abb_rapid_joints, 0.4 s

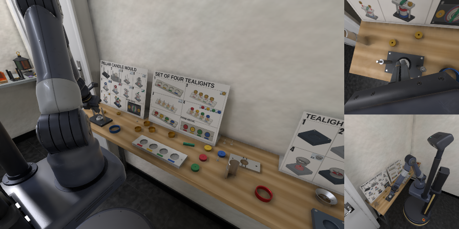R joints -57 39 106 -56 19 -97, 362 354 73, 44 18 -88, 42 -91 2, 2. Torso joints 506. Base. Camera -91 -452 535, 73 46 -51, 54 -84 1
MoveAbsJ [-56.7,38.9,106.3,-56.1,18.5,-96.8], vmax, fine, tool0;
g_MoveTo 1.9;
Set_torso [506.1];
Set_base [0.0,0.0,0.0];

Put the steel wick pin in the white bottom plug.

MoveAbsJ [-56.3,40.0,107.2,-63.9,16.4,-88.7], vmax, fine, tool0;
g_MoveTo 0.0;
